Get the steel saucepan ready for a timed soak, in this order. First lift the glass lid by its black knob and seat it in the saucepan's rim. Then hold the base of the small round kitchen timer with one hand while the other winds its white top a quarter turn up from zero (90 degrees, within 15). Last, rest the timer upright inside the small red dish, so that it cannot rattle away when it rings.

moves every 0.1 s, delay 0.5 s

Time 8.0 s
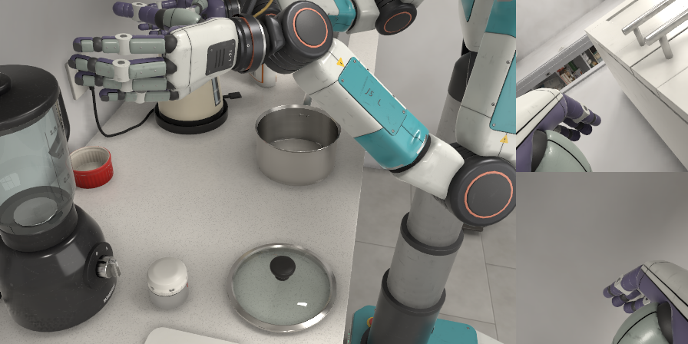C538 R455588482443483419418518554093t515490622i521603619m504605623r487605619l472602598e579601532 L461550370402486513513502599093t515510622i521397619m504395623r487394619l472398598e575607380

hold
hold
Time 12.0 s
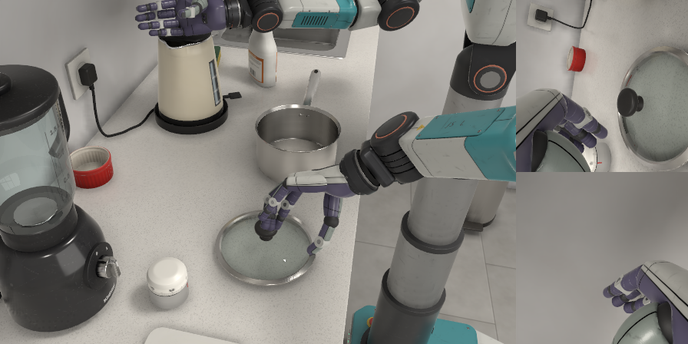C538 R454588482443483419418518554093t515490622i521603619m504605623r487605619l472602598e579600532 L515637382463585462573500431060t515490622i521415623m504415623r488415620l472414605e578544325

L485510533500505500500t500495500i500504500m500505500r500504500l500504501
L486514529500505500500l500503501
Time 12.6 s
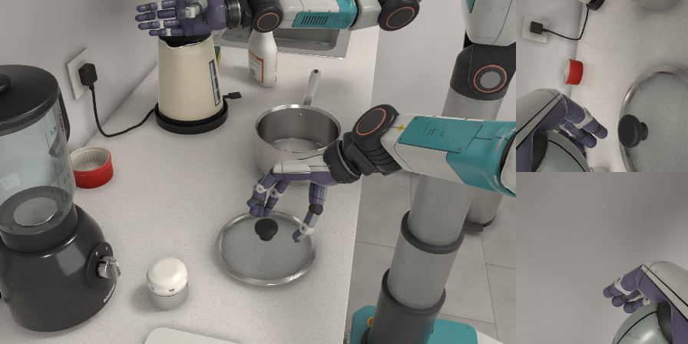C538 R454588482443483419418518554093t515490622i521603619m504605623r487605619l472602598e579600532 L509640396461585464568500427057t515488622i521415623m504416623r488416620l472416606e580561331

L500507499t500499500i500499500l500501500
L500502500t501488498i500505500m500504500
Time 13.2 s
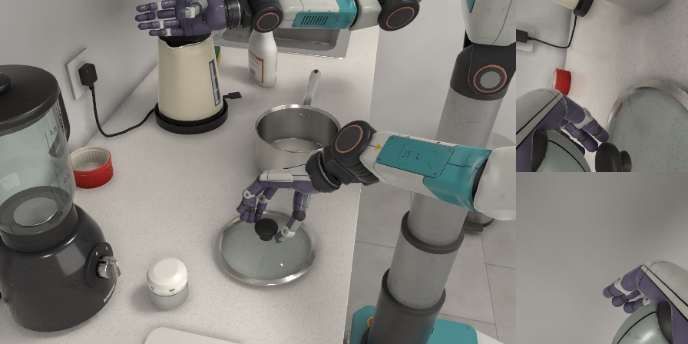C538 R454588482443483419418518554093t515490622i521603619m504605623r487605619l472602598e579600532 L505650400460585465566500425049t515484622i521419623m504421623r488419620l472417606e581572337

Lt500495500i500507500m500508500r500506500l500501500
Lt500491500i500511500m500511500r500509500l500504501
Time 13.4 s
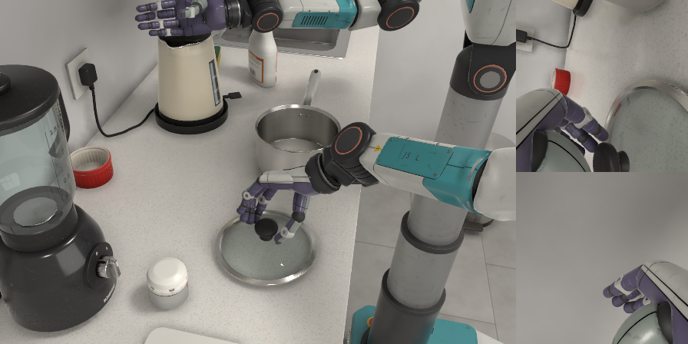C538 R454588482443483419418518554093t515490622i521603619m504605623r487605619l472602598e579600532 L505650400460585465566500425041t516478621i521422623m504423623r488419620l472418606e581572337

Lt500490500i500512500m500511500r500511500l500508501
Lt500491500i500511500m500503500r500511500l500509501
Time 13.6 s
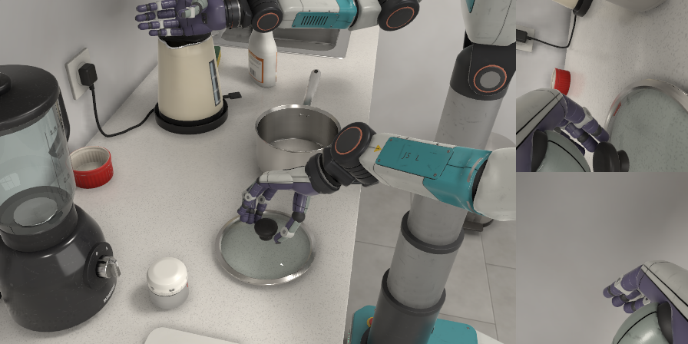C538 R454588482443483419418518554093t515490622i521603619m504605623r487605619l472602598e579600532 L505650400460585465566500425049t515484622i521420623m504420623r488419620l473420607e581572337

Lt500498499i500501500r500505500l500508500
Lt501489497i499503499m500502499l500505500
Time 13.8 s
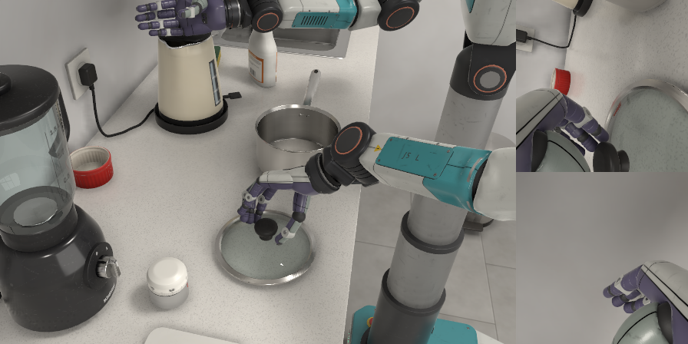C538 R454588482443483419418518554093t515490622i521603619m504605623r487605619l472602598e579600532 L505650400460585465566500425045t515483622i521423623m504423623r488422620l473419607e581572337

Lt502484495i499505498m500504498
L500497500t502487497i499505499
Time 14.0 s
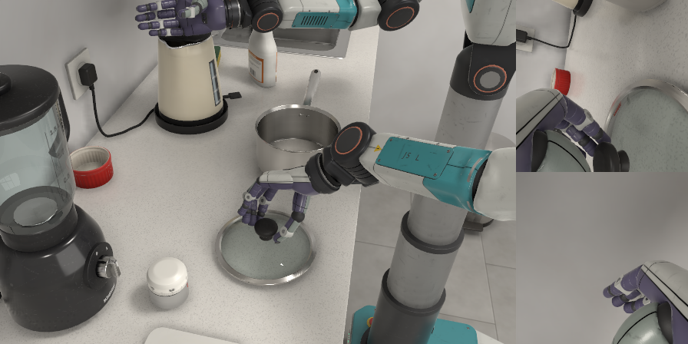C538 R454588482443483419418518554093t515490622i521603619m504605623r487605619l472602598e579600532 L505650400460585465566500425035t515479622i521429623m504429623r488428620l473423607e581572337

L500490501500501500500t501486497i500509499m500508499r500502500l500503500
L501480503500502500500t500486496i500511498m500509498r500503500
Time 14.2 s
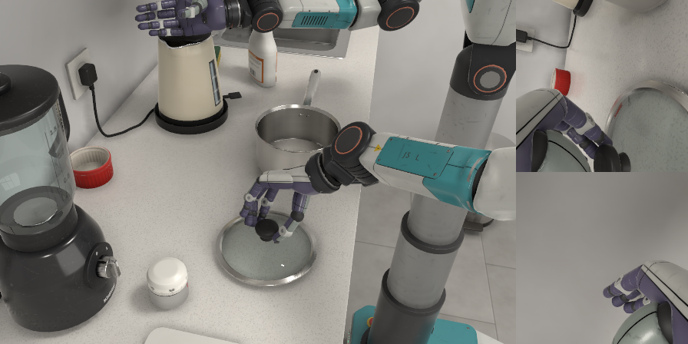C538 R454588482443483419418518554093t515490622i521603619m504605623r487605619l472602598e579600532 L505650400460585465566500425034t515479623i522430624m504429623r488434620l473429608e581572337

L503470509500505500500t500484496i499512498l500503500
L505464517500509500500t500481494i499512497
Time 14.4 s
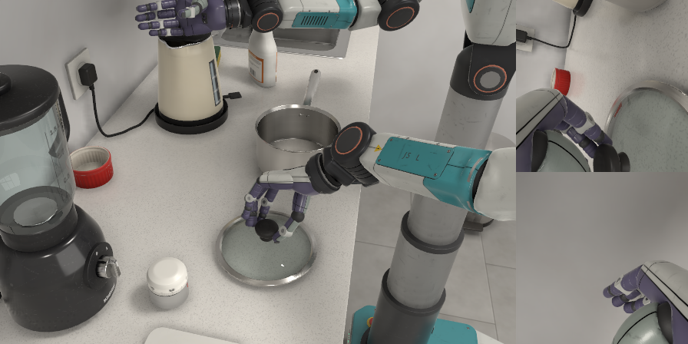C538 R454588482443483419418518554093t515490622i521603619m504605623r487605619l472602598e579600532 L505650400460585465566500425034t515477622i521429623m504428623r488433620l472431608e581572337

L507459524500514500500t500480494i499511498
L510458530500517500500m501508498
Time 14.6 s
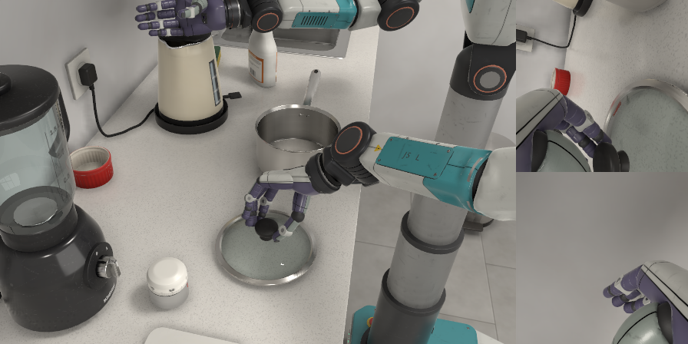C538 R454588482443483419418518554093t515490622i521603619m504605623r487605619l472602598e579600532 L505648400460585465566500425033t516477622i521428623m504428623r488433620l472432608e580571336

L511460535500518500500
L512466539501518500500
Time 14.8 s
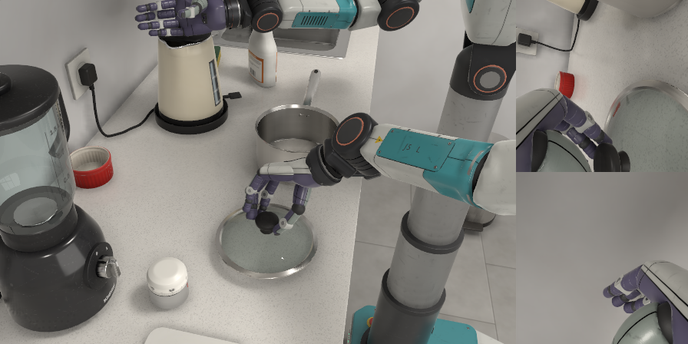C538 R454588482443483419418518554093t515490622i521603619m504605623r487605619l472602598e579600532 L506643402459585466563500423032t516477622i522430623m503430623r488436620l472434608e578567334

L513474544501519500500
L514482548500519500500
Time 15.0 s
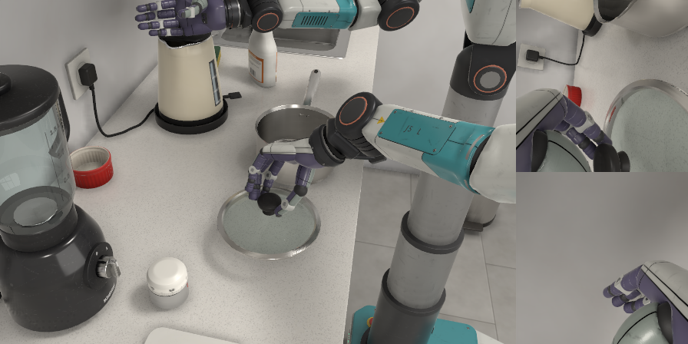C538 R454588482443483419418518554093t515490622i521603619m504605623r487605619l472602598e579600532 L507634407456585471555500417032t516477622i521430623m503430623r488436620l472434608e575561332

L515490550500518500500
L515496551500518500500
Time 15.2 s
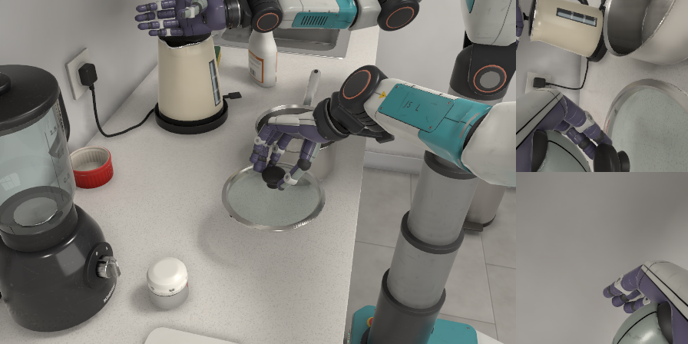C538 R454588482443483419418518554093t515490622i521603619m504605623r487605619l472602598e579600532 L509625415452585477543499410032t516477622i521430623m504429624r488436620l472435608e571558331

L515500550501518500500
L513502547501516500500
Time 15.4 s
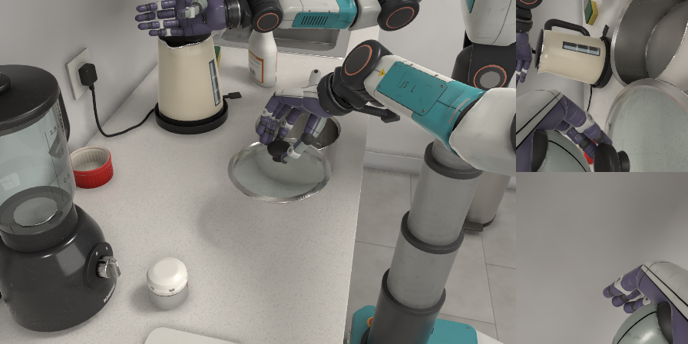C538 R454588482443483419418518554093t515490622i521603619m504605623r487605619l472602598e579600532 L512620424450585484530500405032t516477622i521430623m504429624r488436620l472435608e568560333

L511506540500514500500
L510507532500512500500
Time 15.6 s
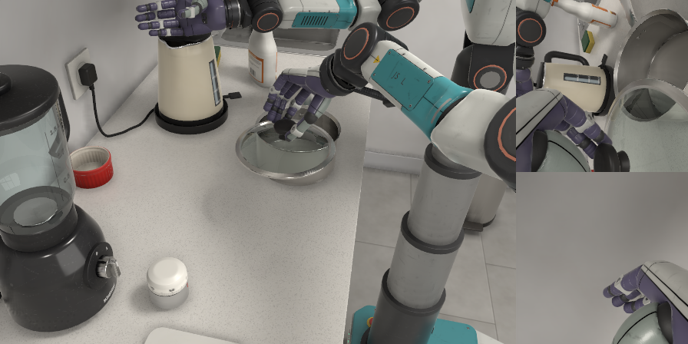C538 R454588482443483420418518554093t515490622i521603619m504605623r487605619l472602598e579600532 L516617438448585492513499401032t516477622i521430623m504429624r488436620l472435608e564567338

L507507522501508500500
L504505513501505500500t499481495m501509497
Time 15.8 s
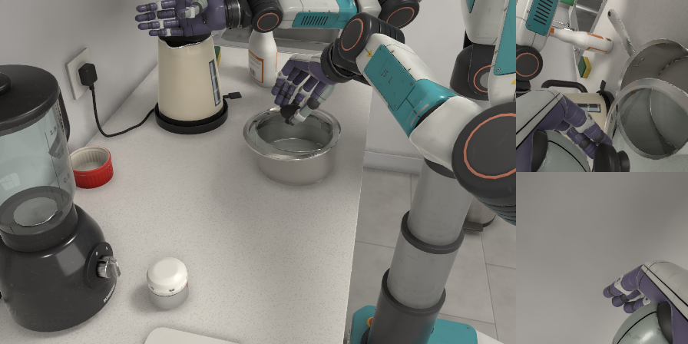C538 R454588482443483420418518554093t515490622i521603619m504605623r487605619l472602598e579600532 L518617447447585498503500400032t516477622i521430623m504429624r488436620l472435608e561575344

L503503506
L501500501
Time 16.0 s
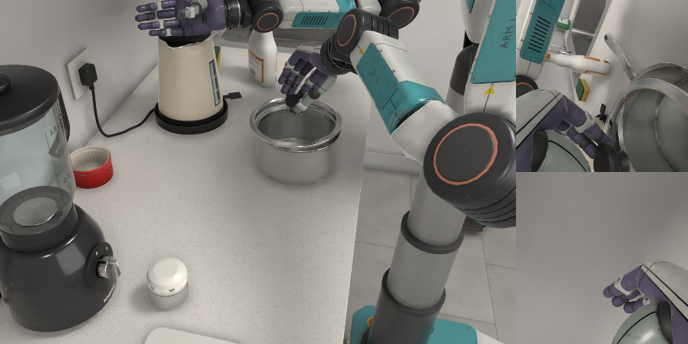C538 R454588482443483420418518554093t515490622i521603619m504605623r487605619l472602598e579600532 L521619456447585504492499400032t516477622i521430623m504429624r488436620l472435608e558581351

hold
hold
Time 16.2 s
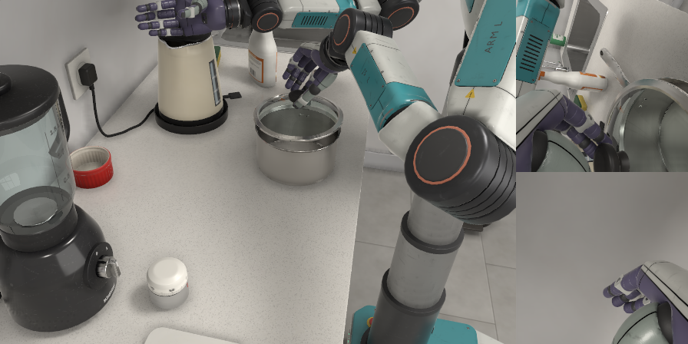C538 R454588483443483420418518554093t515490622i521603619m504605623r487605619l472602598e579600532 L522621462447585507486500401032t516477622i521430623m504429624r488436620l472435608e556583354

hold
L501504500500500501500
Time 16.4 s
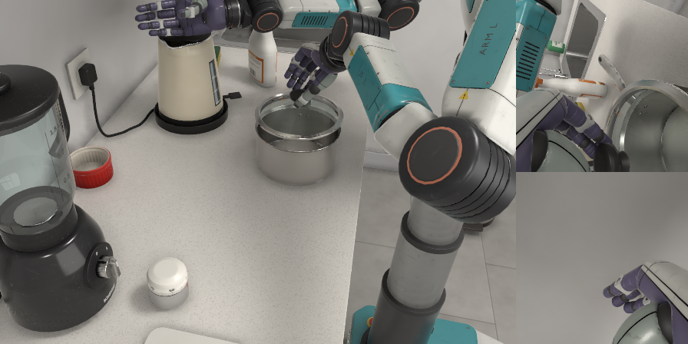C538 R454588482443483419418518554093t515490622i521603619m504605623r487605619l472602598e579600532 L523622463447585509483500401032t515477622i521430623m504429624r488436620l472435608e555584356

L501510501500500502500
L502512501
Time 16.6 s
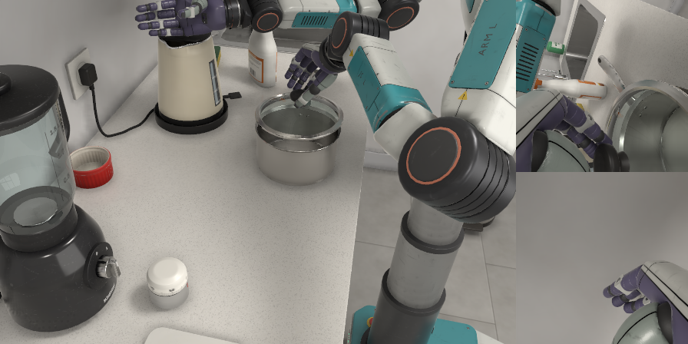C538 R454588482443483419418518554093t515490622i521603619m504605623r487605619l472602598e579600532 L523622463447585509484500401032t515477622i521430623m504429624r488436620l472435608e556584355

L502510500500500501500
L501508500
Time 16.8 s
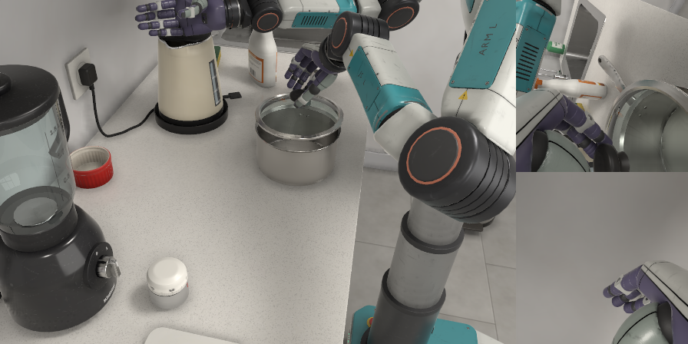C538 R454588482443483419418518554093t515490622i521603619m504605623r487605619l472602598e579600532 L523622463447585509484500401032t515477622i521430623m504429624r488436620l472435608e556584355

L500506500
hold
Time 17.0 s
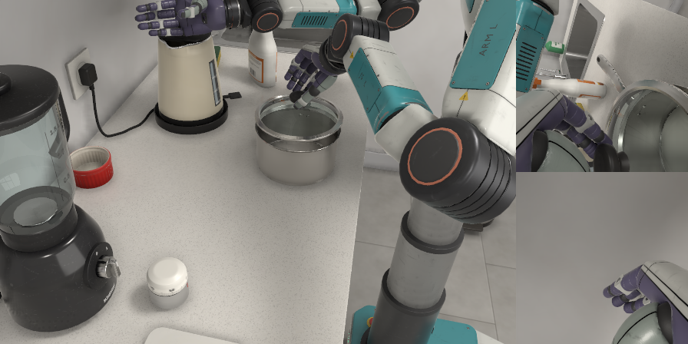C538 R454588482443483419418518554093t515490622i521603619m504605623r487605619l472602598e579600532 L523625463446584509484500401032t515477622i521430623m504429624r488436620l472435608e557585356

L501500500
hold
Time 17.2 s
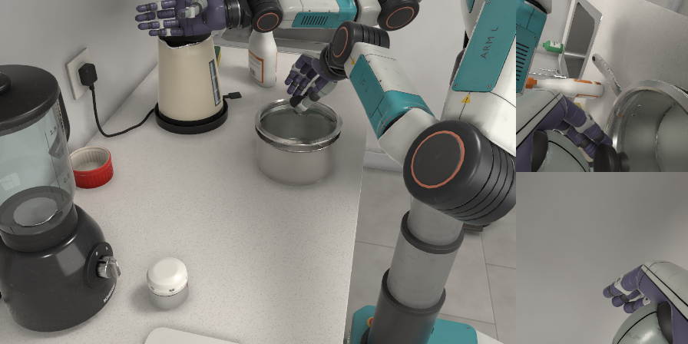C538 R454588482443483419418518554093t515490622i521603619m504605623r487605619l472602598e579600532 L523627463446583509484500401032t515477622i521430623m504429624r488436620l472435608e558585356

L501499500t501480494
L501500500t501485496i499508499m500507498
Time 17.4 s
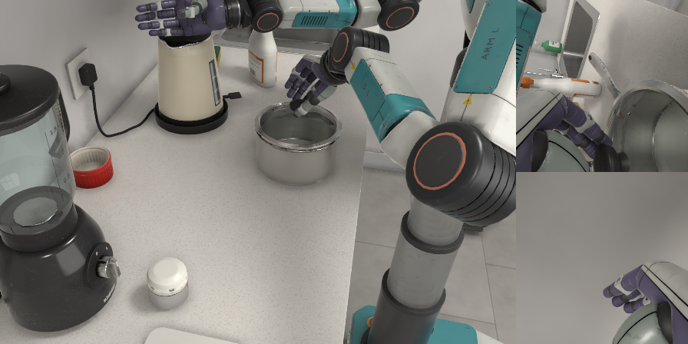C538 R454588482443483419418518554093t515490622i521603619m504605623r487605619l472602598e579600532 L523628463446583509484500401032t515477622i521430623m504429624r488436620l472435608e558586356

Lt500495499i500503499m500502499
Lt500501500i500499500m500499500
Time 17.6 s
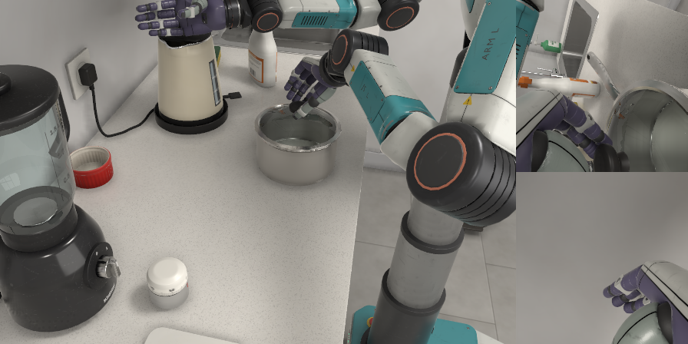C538 R454588482443483419418518554093t515490622i521603619m504605623r487605619l472602598e579600532 L523628463446583509484500401032t515477622i521430623m504429624r488436620l472435608e558586356

Lr500499500l500499500
Lt500501500i500499500m500499500r500498500l500498500
Li500499500m500499500
Lt500503500i500497500m500497500r500496500l500496500
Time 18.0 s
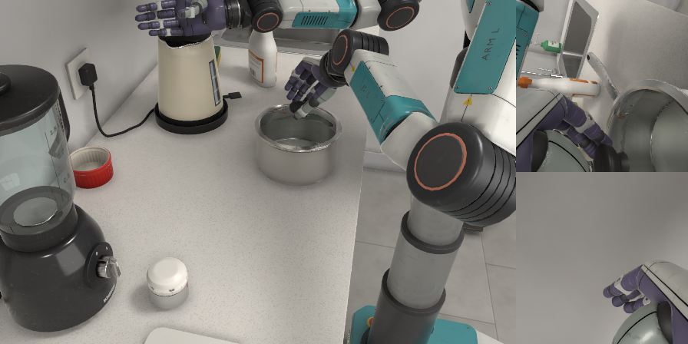C538 R454588482443483419418518554093t515490622i521603619m504605623r487605619l472602598e579600532 L523628463446583509484500401033t515477622i521430623m504429624r488436620l472435608e558586356

Lt500506500i500494500m500494500r500492500l501494500
Lt500505500r500489500l500489499
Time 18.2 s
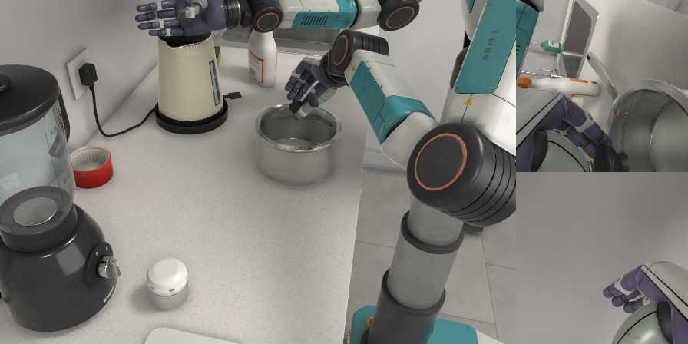C538 R454588482443483419418518554093t515490622i521603619m504605623r487605619l472602598e579600532 L523628463446583509484500401036t515479622i522428623m504427624r488435620l472434608e559586356

Lt500502500m500497499r500490500
Ll500493499
hold
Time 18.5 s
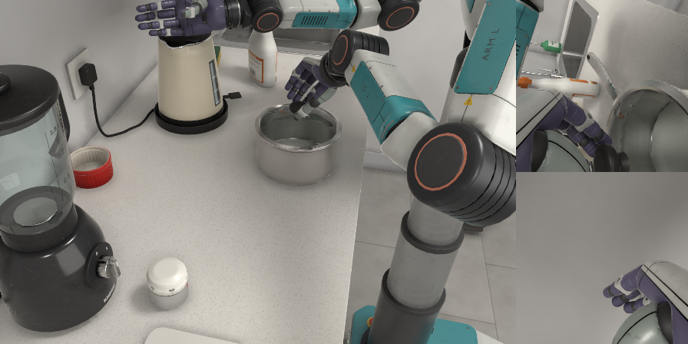C538 R454588482443483419418518554093t515490622i521603619m504605623r487605619l472602598e579600532 L523628463446583509484500401038t515480622i522427623m504426624r488434620l472432608e558586356

L500498500i499499500m500499500r500498500l500497500
L502491499t500504500i499496500m500496500r500495500l500495499
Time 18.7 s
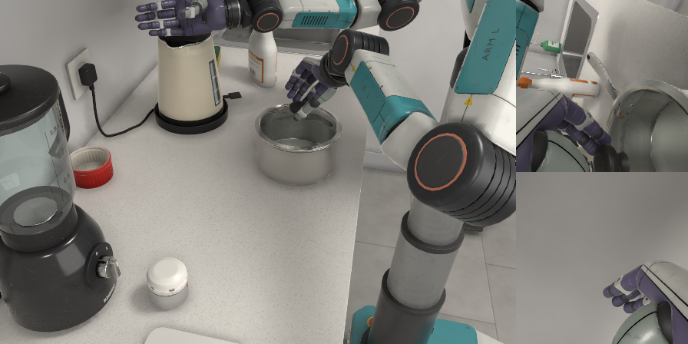C538 R454588482443483419418518554093t515490622i521603619m504605623r487605619l472602598e579600532 L523628463446583509484500401046t515484622i522423623m504422624r488428620l473427608e558586356

L504483497t500507500i500492500m500492500r500492500l500493498
L502475490500498500500t500510500i500490500m500490500r500490500l500491497
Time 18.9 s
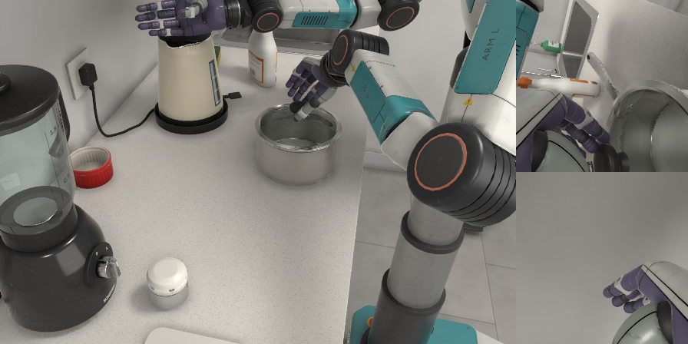C538 R454588482443483419418518554093t515490622i521603619m504605623r487605619l472602598e579600532 L523628463446583509484500401047t515484622i522422623m504422623r488422620l472422607e558586356

L496472481500496500500t500511500i500489499m500489500r500489500l500491497
L485482468500493500500t500510500i500491499m500490500r500490500l499492497
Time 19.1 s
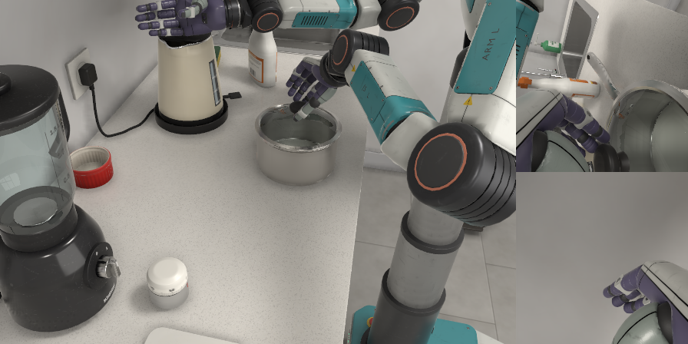C538 R454588482443483419418518554093t515490622i521603619m504605623r487605619l472602598e579600532 L523628463446583509484500401047t515484622i521422623m504422623r488422620l473420607e558586356

L475496456500490500500i500494499
L469504451500488500500l500497499
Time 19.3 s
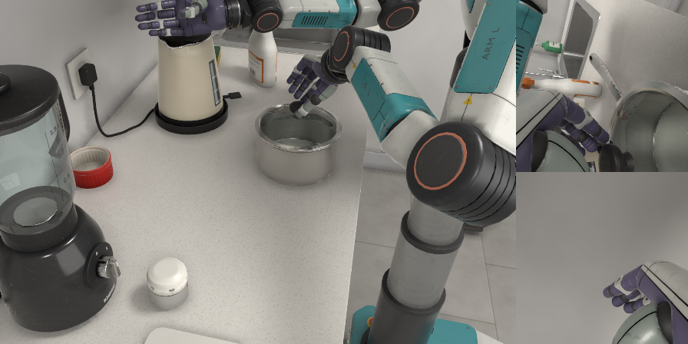C538 R454588482443483419418518554093t515490622i521603619m504605623r487605619l472602598e579600532 L524623462446583509484500401056t515488622i521417623m504416623r488416620l473415606e558585355

L468506451500488500500
L469506452500488500500
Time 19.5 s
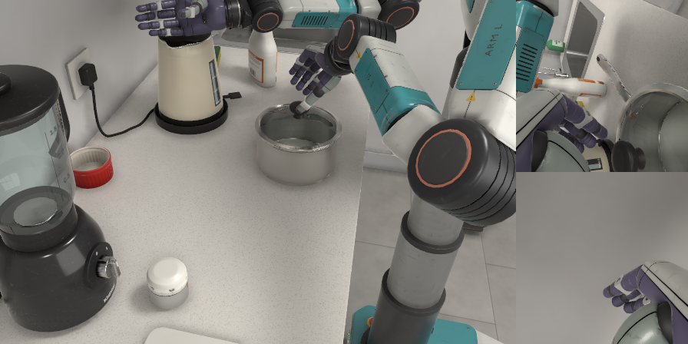C538 R454588482443483419418518554093t515490622i521603619m504605623r487605619l472602598e579600532 L523618459445583507486500401067t515493622i521411623m504411623r488411620l472410604e557581352

L469506452500488500500
L468506452500488500500
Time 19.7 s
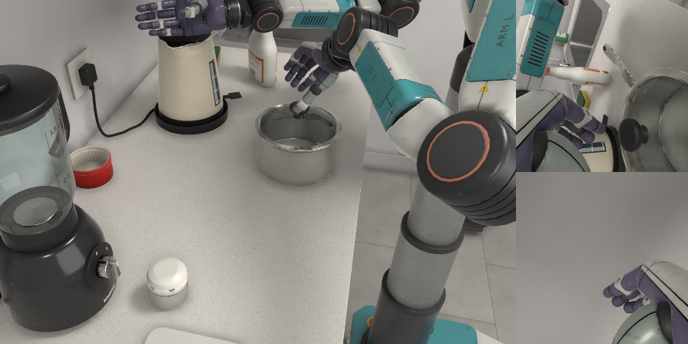C538 R454588482443483419418518554093t515490622i521603619m504605623r487605619l472602598e579600532 L518617449445584503494500400077t515498622i521407622m504406623r487405620l472406602e559574345

L468506451500489500500
L468506451500489500500
